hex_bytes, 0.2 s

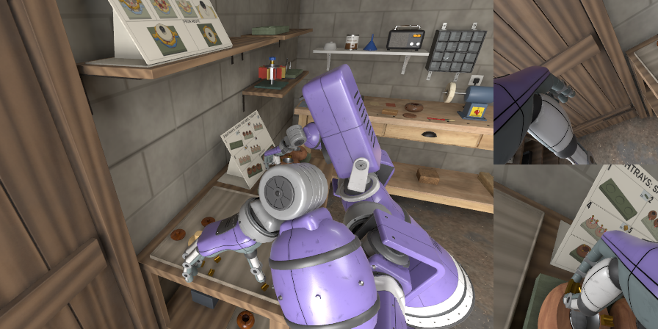R 101 622 1055, 0 100 0, -77 -1 64, 7, tips 15 32 124, 15 63 125, 6 45 63, -10 43 56. L -42 390 320, 0 100 0, 98 0 -22, 96, tips 15 12 123, 21 -106 124, 4 -106 125, -13 -107 122. Base. Camera 1592, -1 49 87, 100 2 0

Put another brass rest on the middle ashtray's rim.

5B17F27FA8008048BAFFF800800800800800800800800800800800800800800800800800800000800800800800800800800800800800800800800800800
